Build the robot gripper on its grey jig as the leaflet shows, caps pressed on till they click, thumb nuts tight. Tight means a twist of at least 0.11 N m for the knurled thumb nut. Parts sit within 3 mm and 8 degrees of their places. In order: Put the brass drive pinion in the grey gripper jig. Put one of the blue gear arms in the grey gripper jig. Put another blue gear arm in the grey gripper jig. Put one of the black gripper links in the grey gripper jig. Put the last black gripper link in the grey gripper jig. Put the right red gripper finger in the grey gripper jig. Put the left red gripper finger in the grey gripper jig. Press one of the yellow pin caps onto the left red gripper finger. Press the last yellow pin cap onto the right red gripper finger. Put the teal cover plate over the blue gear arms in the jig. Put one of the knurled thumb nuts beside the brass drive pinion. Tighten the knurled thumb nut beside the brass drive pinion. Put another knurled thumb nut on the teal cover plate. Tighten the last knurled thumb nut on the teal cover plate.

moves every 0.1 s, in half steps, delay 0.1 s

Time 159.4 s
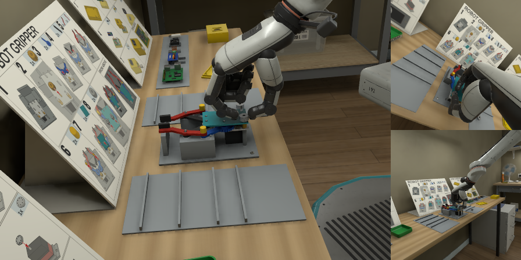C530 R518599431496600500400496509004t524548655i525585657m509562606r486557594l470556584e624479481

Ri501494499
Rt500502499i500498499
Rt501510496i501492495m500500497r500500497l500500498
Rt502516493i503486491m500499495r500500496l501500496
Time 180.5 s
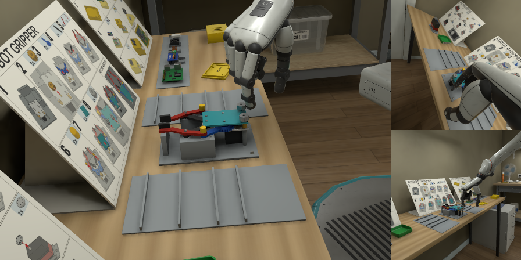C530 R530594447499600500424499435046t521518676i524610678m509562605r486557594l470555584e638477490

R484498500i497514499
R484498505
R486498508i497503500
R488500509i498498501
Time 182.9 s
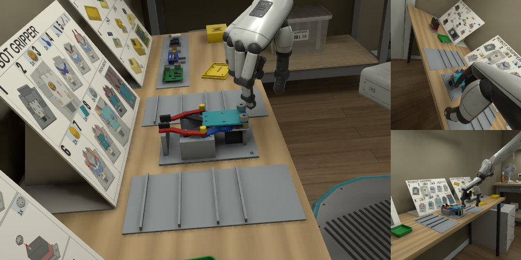C530 R530594447499600500424499435045t521518676i524608678m509562605r486557594l470555584e638477490

R487498495i497513500
R484500500i497512499
R484498505i497509499
R486498508i496503500
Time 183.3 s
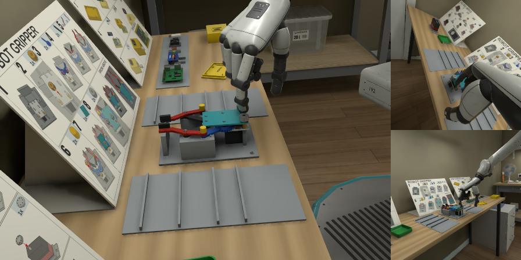C530 R528594446500600500424500435052t521518676i523622678m509562605r486557594l470555584e636477490

R490498510i497498500
R492500510i498494500
R494500510i499492500
R496500511i500491500
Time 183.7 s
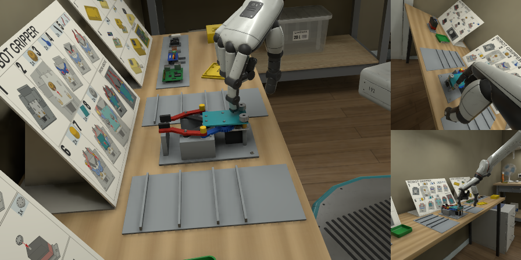C530 R525594448499600500424499435054t521518676i519624678m509562605r486557594l470555584e634477490

R499500513i501490500
R501500514i502489500
R505500512i502489500
R510500510i502489500
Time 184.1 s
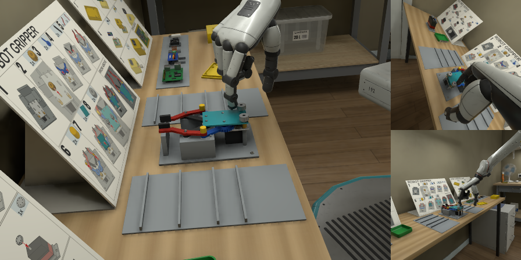C530 R524594450499600500424499435051t521518676i519620678m509562605r486557594l470555584e634477490

R514500508i503490500
R515500502i503490500
R515500497i503494501
R515500494i502498501
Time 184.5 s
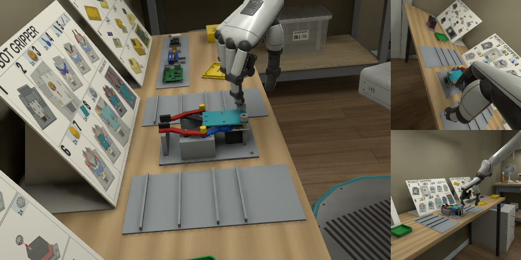C530 R526594452499600500423499436047t521518676i520610678m509562605r486557594l470555584e636477490

R516500491i503499500
R517502486
R517500482i504499500
R503498499500500500500i505499501
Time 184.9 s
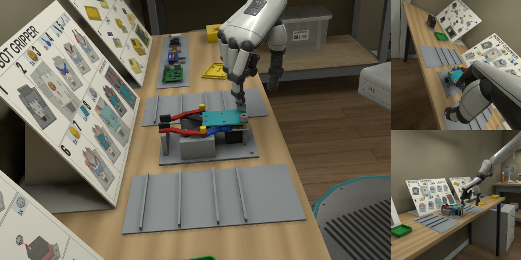C530 R527594452498600500422499437047t521518676i519612678m509562605r486557594l470555584e637477490

Ri506500501
hold
Ri504501500
hold
Ri503502500
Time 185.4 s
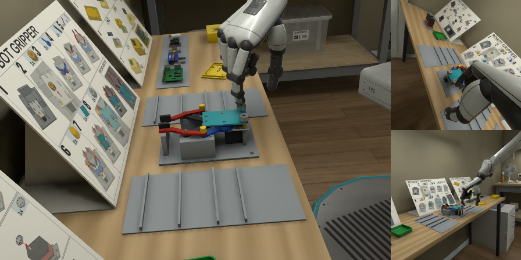C530 R527594452498600501421499438047t521518676i522612678m509562605r486557594l470555584e638477490

hold
R506500490i503503500
R508500486498494499500i503503501
R510500483i503504501
R512500479499492497500i503505501
R511500476i504506500
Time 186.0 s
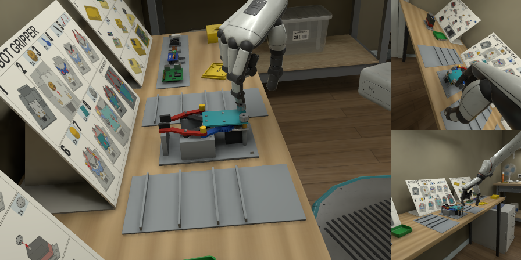C530 R527594452498600501421498438047t521518676i521611678m509562605r486557594l470555584e638477490

R512500475497492496500i505507500
R514500471497490496500i506509501
R503498499500498500500i507511501
Ri507512501
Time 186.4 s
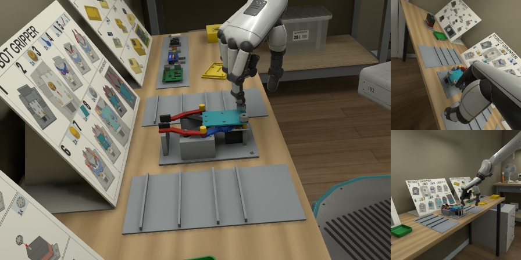C530 R527594451498600501421499438046t521518676i519609677m509562605r486557594l470555584e638477490

Ri506511501
Ri504511500
hold
hold
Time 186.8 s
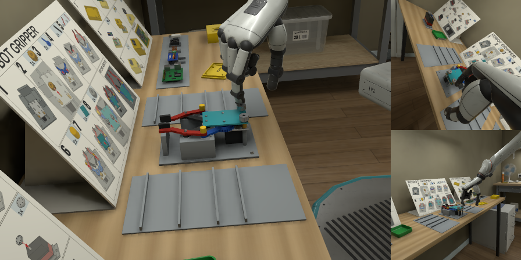C530 R527594452497600502420499439048t521518676i523613678m509562605r486557594l470555584e638477490

R505496496497492498500t500503498i500500493
R504490500t501508490i500491483
R503478499t502512481i501486480
R498472499500494500500t500506487i501487487
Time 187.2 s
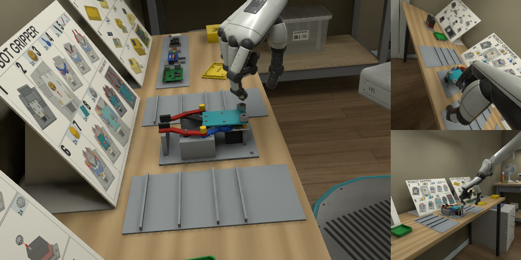C530 R527593452498600500422499437037t522526670i523606665m509562605r486557594l470555584e638477490

R489482487498488499500t500503491i501489496
R478494474496480500500t501507495i501494500
R473502467496474500500t502512496i501495500
R472506464496472500500
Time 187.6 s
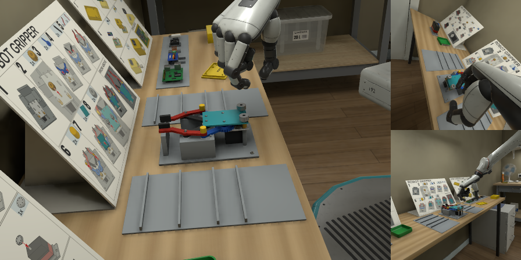C530 R524590448498600499429498429022t523534656i524594657m509562605r486557594l470555584e636477490

R475510468496474500500t499496501i500498499
R479510472495478502500t499497499i500496499m500500496r500500496l500501497
R486510481495484502500t501502499i500499500m500500501r499500500l500500501
R491508488497492501500t501503499i500499500m500500501r500500501l500500501
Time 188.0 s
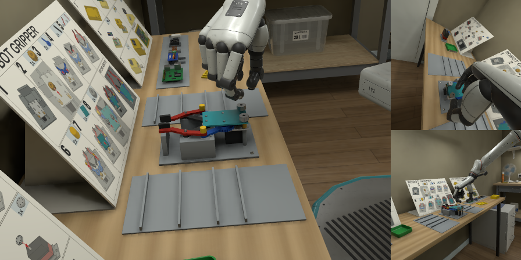C530 R519592441498600496444496417017t523537655i525590656m509562603r486557592l470556583e623478488

R496504495t501505499i500498499m500500498r500501498l501500499
Rt500503500i500501500m500501501r500500501l501500500
Rr500500501
Ri500499501
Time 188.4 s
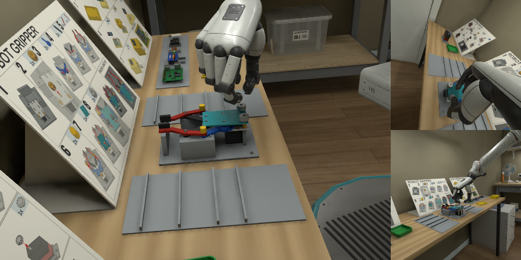C530 R518593440498600496446496416012t524542654i525590656m509562604r486557593l470556584e620479488

R502498501500498500500i500499500
Rt500503499i500496499m500500497r500500497l500500498
Rt500501500i500499500m499500500r499500500l500500501
Rt500502499i500498499m500500499r500500499l500500499
Rt500501501i500501501m500500502r500500502l500500501
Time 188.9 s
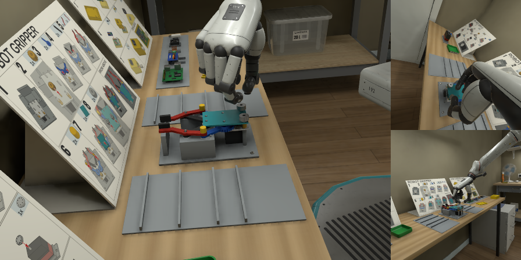C530 R518592440499600496446496416009t524544654i525588656m509562604r486557593l470556584e620479488

hold
Rr500500501
hold
R499500502
R499506502
R498512503
R498518503
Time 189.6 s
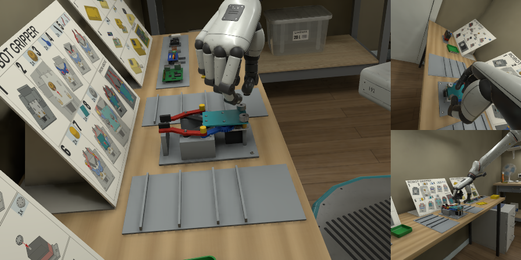C530 R518593440499600496446496416009t524545655i525589657m509562605r486557594l469556584e620479488

R498520503499502502500
R500518504
R500512504
R498508503
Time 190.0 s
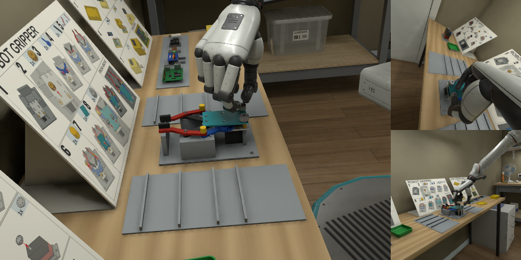C530 R517597441498600496446495416009t524545655i525589657m509562605r486557594l469556584e617480487

R499504502
hold
R502500501
Rt500503500i500496500
Rt500505500i501494500
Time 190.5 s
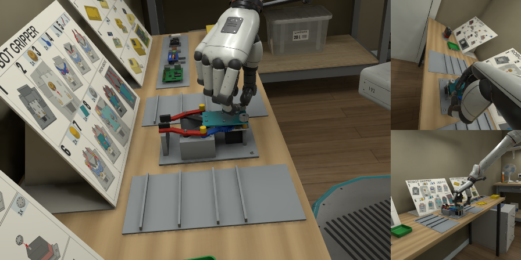C530 R517599441498600495446495416009t524545655i525589657m509562605r486557594l469556584e616480487

hold
Rt500499499i501494499
Rt500498499i500494499
Rt500503498i500497498m500500499
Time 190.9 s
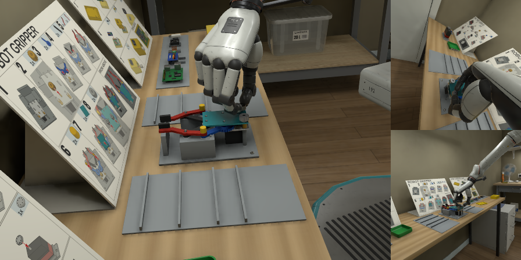C530 R517599441498600495446495416004t524548655i526583657m509562605r486557594l469556584e616480487

Rt501511496i501491495m500500496r500501496l501500497
Rt502517493i503485491m500499495r500500496l501501496
Rt502517492i503484491m500500495r500500496
Rt502518492i503483491m500500495r500500496l501501496
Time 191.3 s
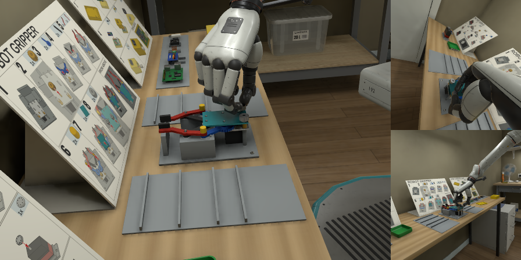C530 R517599441498600496446495416001t524549654i526581656m509562602r486557591l470556582e616480487

Rm500500496r500500496
Rm500500496r500501496l501501497
Rm500500496r500501496l500501497
R502500501500502500500m500500496r500501496l500501497
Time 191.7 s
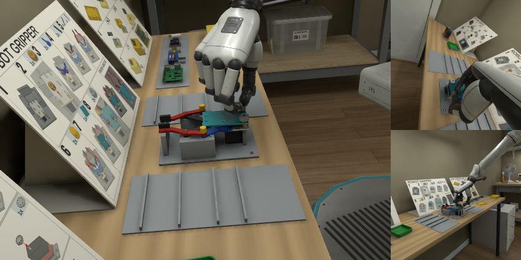C530 R517599441498600495446495416001t524549654i526581656m509562596r486557586l470557577e616480487

R502500501500516500500m500500496r499501496l500501497
R503500504500530500500
R503500504500536500500t503518491m500502498r499502498l500501498
R503500504500538500500
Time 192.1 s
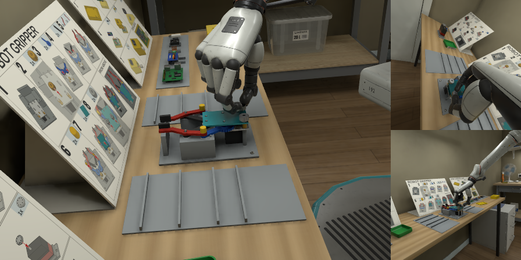C530 R517599441498600496436495423001t524549654i526581657m509562591r486559581l469559574e619479487

R503500504500538500500
R503500502502536501500m500501499r500502499
R503500502502532501500
R503500502502526501500
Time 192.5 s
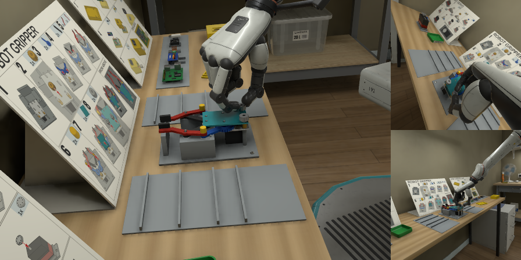C530 R517599442498600496417496444002t524549654i526581656m509564590r486560580l469559573e625478487

R503500504502522501500
R503500504501520498500
R503500502501518498500
R503500502500518500500
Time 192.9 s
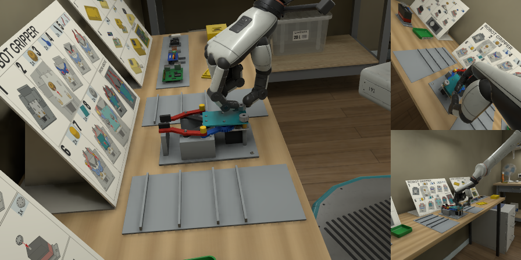C530 R517599442497600497408496460002t524549655i526581656m509564589r486561580l469559572e628478487

R503500502500518500500
R503500502502518501500
R503500502502520501500
R503500502501520498500
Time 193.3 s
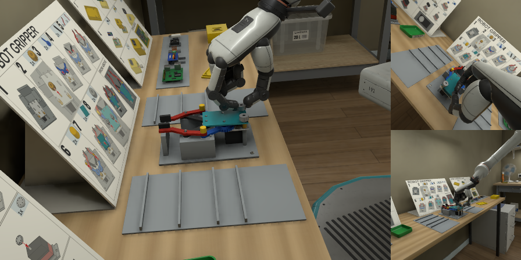C530 R517599442497600498404496474002t524549655i526581657m509564589r486561580l469559572e629478487

R503500502501522498500
R503500502500528500500
R503500502500534500500
R503500502503536499500
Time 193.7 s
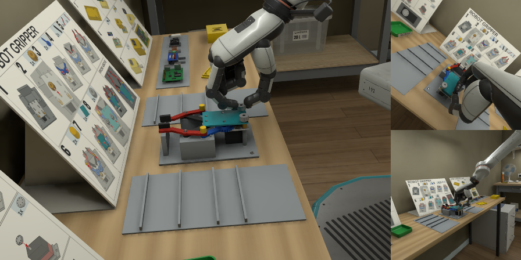C530 R517599442497600498400497492002t524549655i526581657m509564589r486561580l469559572e629478486

R503500502503536499500
R503500502502536501500
R503500502500538500500
R502500501501538498500
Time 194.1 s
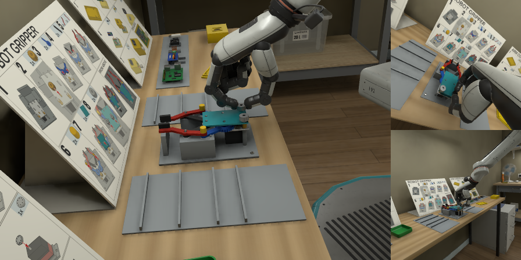C530 R518599442496600499402497519002t524549655i526581657m509564589r486561580l469559572e627478484

R502500501501536498500
R502500501501536498500
R502500501501536498500
R502498501501536498500
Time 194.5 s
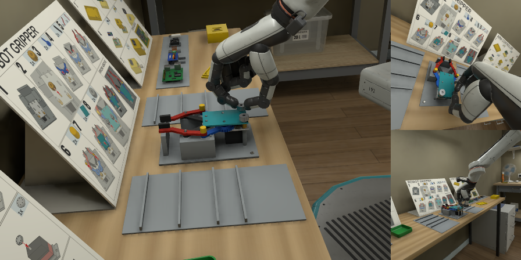C530 R518599442497600500411497546002t524549655i526581657m509564589r486561580l469559572e623479480

R502498501501536498500
R502500501501536498500
R502500501501536498500
R502498501501536498500
